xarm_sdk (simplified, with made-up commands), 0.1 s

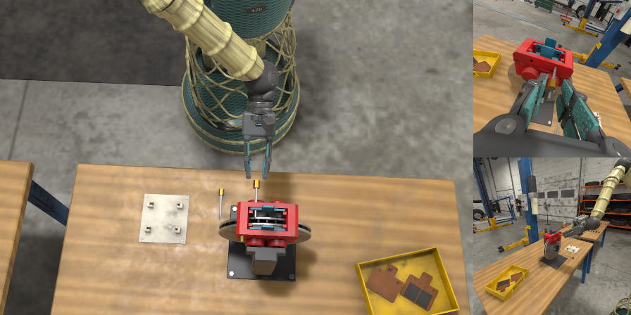R 713 -127 300, 83 -23 -51, -27 -96 0, 28. Base. Camera 1100 -262 1435, -35 8 -93, 23 97 -1
arm.set_servo_cartesian([713.2, -126.6, 299.8, -179.9, -59.1, -15.6])
arm.set_gripper_position(212)
base.move(0.0, 0.0, 0.0)

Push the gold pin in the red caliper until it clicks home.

arm.set_servo_cartesian([713.5, -126.2, 299.7, -180.0, -59.0, -15.5])
arm.set_gripper_position(0)
